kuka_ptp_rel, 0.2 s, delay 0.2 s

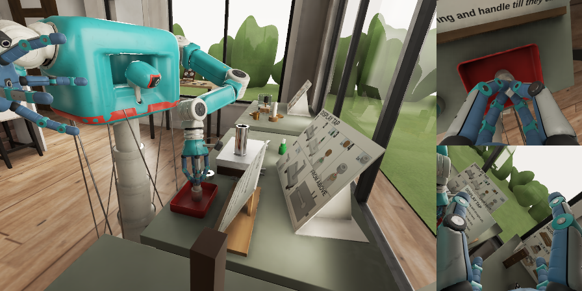R joints -11 38 36 135 -76 60 -121, 355 -340 381, 70 71 -7, 71 -70 -4, 126, tips 0 -73 123, 72 0 123, 0 72 123, -72 0 123. L joints 69 17 -83 96 -127 71 55, 391 -43 80, 23 -19 -95, 70 -64 30, 5, tips 0 9 123, 9 0 123, 0 -9 123, -9 0 123. Torso joints 507. Base. Camera 754 -510 439, -49 79 -38, 84 54 4

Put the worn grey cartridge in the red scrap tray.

L: PTP_REL {A1 0.12, A2 0.03, A3 0.08, A4 0.14, A5 0.11, A6 0.13, A7 0.05}
L: GRIP(15.5)
L: SET_thumb({thumb_x 0.0, thumb_y 5.0, thumb_z -0.6})
L: SET_index({index_x 5.0, index_y 0.0, index_z -0.5})
L: SET_middle({middle_x 0.0, middle_y -4.9, middle_z -0.5})
L: SET_ring({ring_x -5.0, ring_y 0.0, ring_z -0.5})
